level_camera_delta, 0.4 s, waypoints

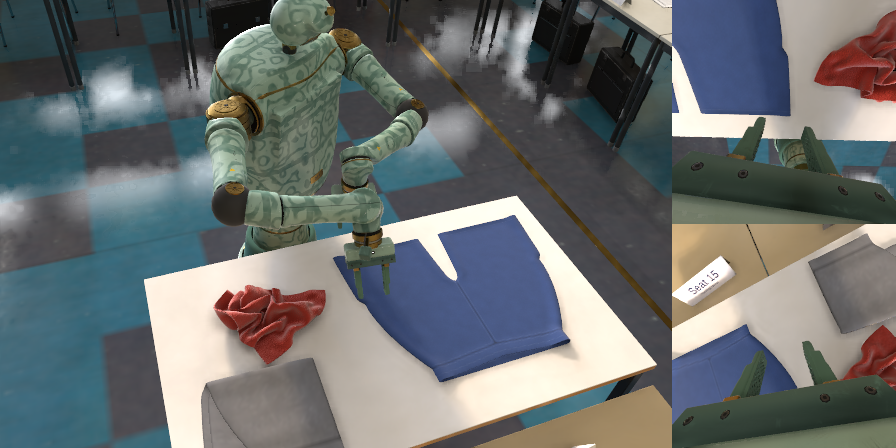R 132 1102 904, 15 90 -41, -98 10 -15, 51. L 86 1139 1169, 0 100 1, -99 0 -14, 51. Base. Camera 2150, 3 70 71, 100 -4 0

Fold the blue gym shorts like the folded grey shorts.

R500500501500500500500 L500500501 B520490586
